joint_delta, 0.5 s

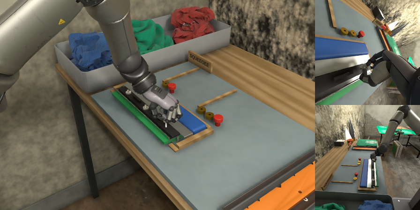R joints 135 20 20 118 -100 -56 140, 471 -194 57, 0 0 -100, 56 -83 0, 5, tips 15 26 91, 15 49 92, 6 38 53, -9 36 47. Torso joints 747. Base. Camera 85 -756 582, 44 69 -57, 83 -55 -3

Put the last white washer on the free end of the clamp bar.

R488497497496490505510495t501508496i501496498m500500500r500500501 B500500500
